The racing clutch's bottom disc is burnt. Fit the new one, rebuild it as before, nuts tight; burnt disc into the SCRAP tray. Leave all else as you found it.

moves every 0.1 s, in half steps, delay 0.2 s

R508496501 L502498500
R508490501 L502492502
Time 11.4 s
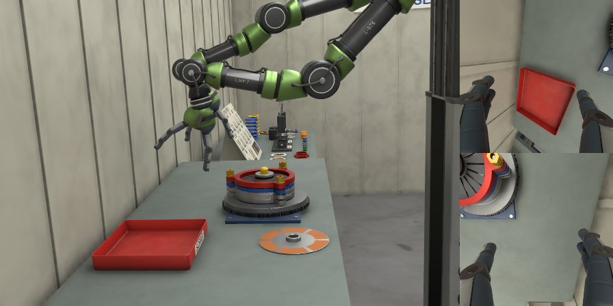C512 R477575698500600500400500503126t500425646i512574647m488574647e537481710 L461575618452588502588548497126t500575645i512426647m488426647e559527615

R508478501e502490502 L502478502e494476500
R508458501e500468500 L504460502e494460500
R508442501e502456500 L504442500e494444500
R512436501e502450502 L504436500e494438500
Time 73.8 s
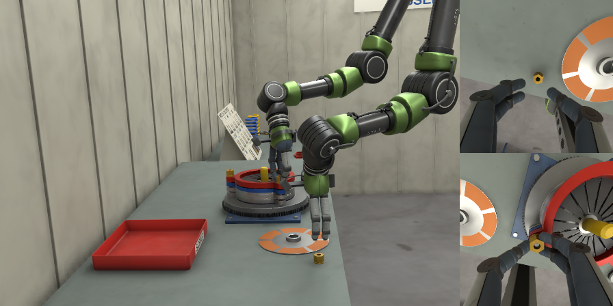C512 R531597629497600507468492594009t500485644i512513646m488509645e605524675 L544609546500600491500509600034t500526645i512475646m488475646e618535574

hold
hold
R504498506502452500500 L504498502500524500500
R504498506502406500500 L504498502498548502500
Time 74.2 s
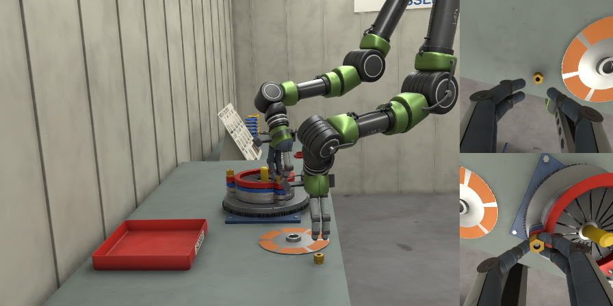C512 R531597629497600506460493591009t500485644i512513646m488509645e604523675 L544609546500600491500509600034t500526645i512475646m488475646e618535574

R505498508500368500500 L504498502494582506500
R505498508500352498500 L504498504489608513500
R505496508500346498500 L504498504483624517500
R505496508500346498500 L504498506479632518500
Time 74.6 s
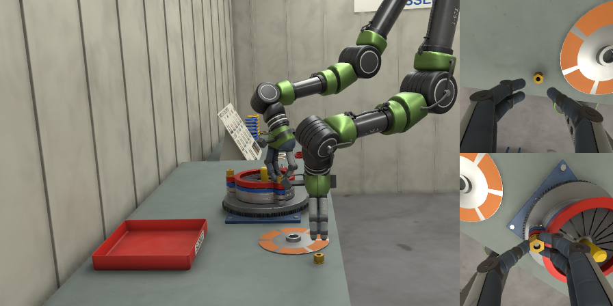C512 R531597629494600506429492570009t500485644i512513646m488509645e599519672 L544609545497599490521510597034t500526645i512475646m488475646e617535574

R503496508500346498500 L504498506481634512500
R503496508502344498500 L504498504482636501500t500501500
R503496508502344498500 L502498502485636491500i500500501
R503496508504344498500 L502498502487636483500
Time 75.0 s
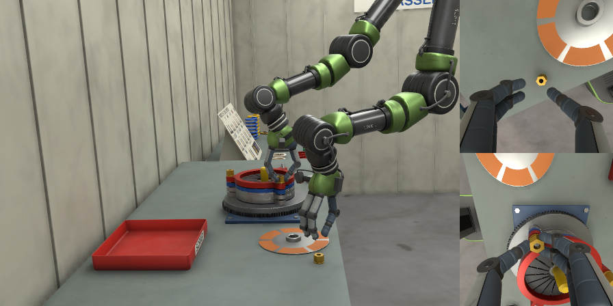C512 R530597630491600499401491494009t500485644i512513646m488509645e591510665 L544609546480597489577523560034t500526645i512475646m488475646e620536577

R503496508504344498500 L500496502492636477500
R502496506504346500500 L500496502496636472500
R502498506502346500500t500532481i500471484 L500496502498636476500
R500498506502346500500 L502496502499636482500
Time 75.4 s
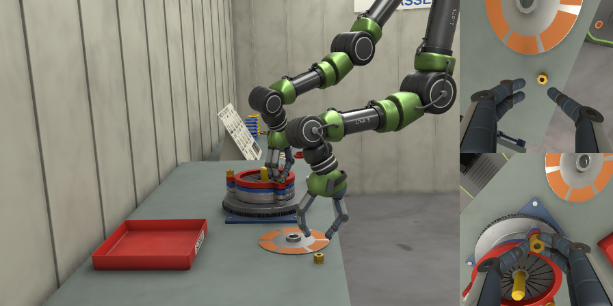C512 R530597630495600493440491421009t500485644i512513646m488510645e593510661 L544610546480598498597520489035t500526645i512474647m488475646e618536578

R502498506504346500500 L504496502499636490500
R502498504504344502500 L504496500498638494500
R502498504502344502500 L504498500498638498500
R502498504502344502500 L504498502498638500500
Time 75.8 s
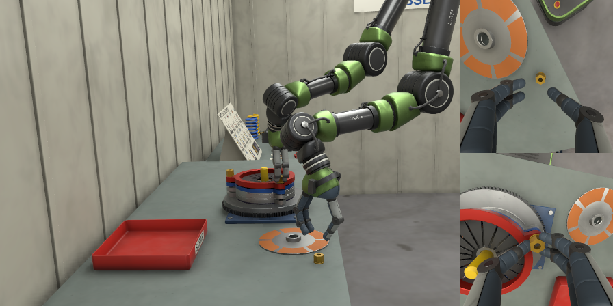C512 R530597630502600491520491402009t500485644i512513646m488510645e603519663 L543609546493599507565510425035t500527645i512475647m488475646e618536579

R504498504500346502500 L504498502498636500500
R504496504500354504500 L504496502496632502500
R502496506500394504500 L502496500496616502500
R502496506500438504500 L502496500496594502500
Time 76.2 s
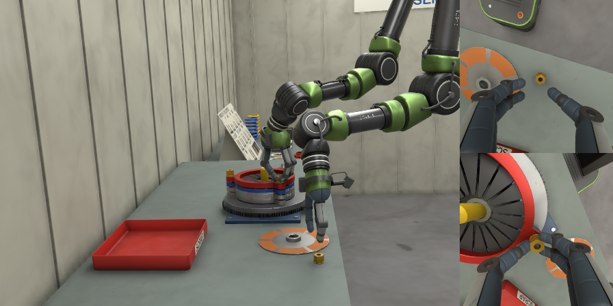C512 R530597629507600496587492451009t500485644i512513646m488510645e613526670 L544609546501599510495510401035t500527645i512475647m488475646e626537581

L502496500498562502500
hold
hold
hold
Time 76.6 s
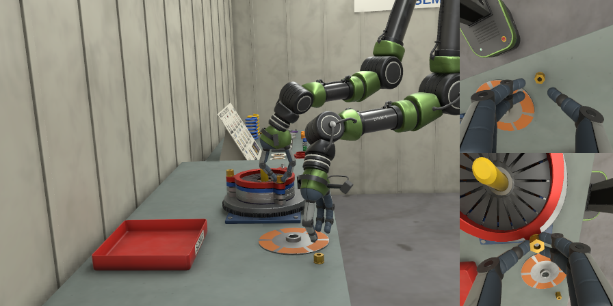C512 R530597629507600500600493495009t500485644i512513646m488510646e617529673 L544609546505600507443509418035t500527645i512475647m488475646e632538583

hold
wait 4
L504496506
Rt500531482
hold
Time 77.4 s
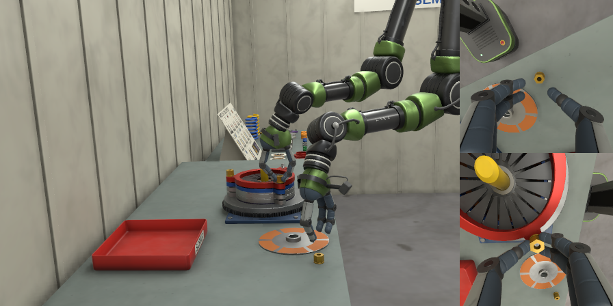C512 R530597629507600500600493497009t500485644i512513646m488510646e617529674 L544609545505600507439509422035t500527645i512475647m488475646e633538583

L502498504
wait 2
Rt500517492i500484493m500487494
Rt500499500i500499500m500499500
Rt500499500i500501500m500501500
Rt500498500i500502500m500502500
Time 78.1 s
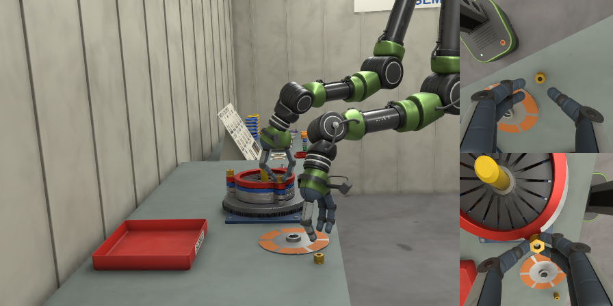C512 R530597629507600500600493497010t500485644i512513646m488510646e617529674 L544609546505600507439509422035t500527645i512475647m488475646e633538583

Rt500497500i500503500m500503500
Rt500492500i500509499m500510499
Rt500489500i500511499m500512499
Rt500493501i500508500m500512500
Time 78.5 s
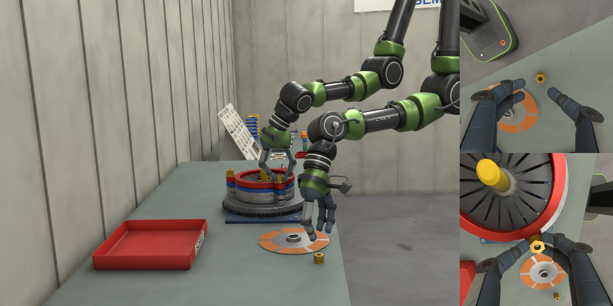C512 R530597630506600500600494496017t500481645i512516647m488515647e618529674 L544609546505600507439509422035t500527645i512475647m488475646e633538583

Rt500499500m500506500
Rt500501501m500501501
R504498500500526500500
R504496504500572500500
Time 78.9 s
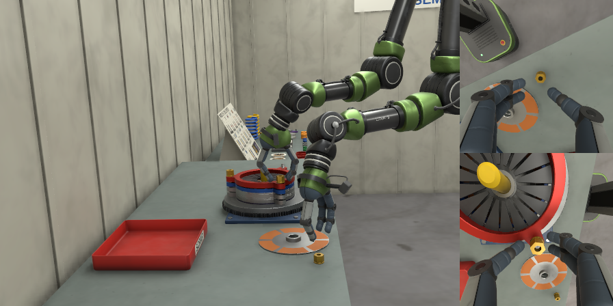C512 R530597630507600500600493496036t500473645i512525646m488527646e617529674 L544609546505600507439509422035t500527645i512475647m488475646e633538583

R504494504500616500500m500499500
R502496504500642500500
R502496504500654502500
R500496504502658502500 L502498502
